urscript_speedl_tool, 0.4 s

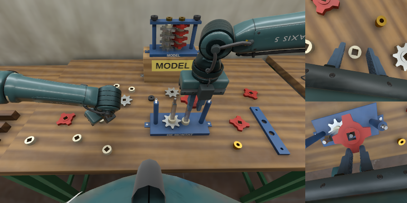R 128 332 301, 0 100 4, 100 0 1, 17. L -205 447 357, -43 82 39, 67 0 74, 47. Base. Camera 480, 0 72 70, 100 0 0

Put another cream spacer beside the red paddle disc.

speedl(in_tool([-0.004, -0.001, 0.096, 0.00, 0.00, 0.00]), a=5) # right
rq_move(254) # right
speedl(in_tool([-0.021, -0.001, 0.032, 0.00, 0.00, 0.00]), a=5) # left
rq_move(147) # left
set_base([0.000, 0.000, 0.000])
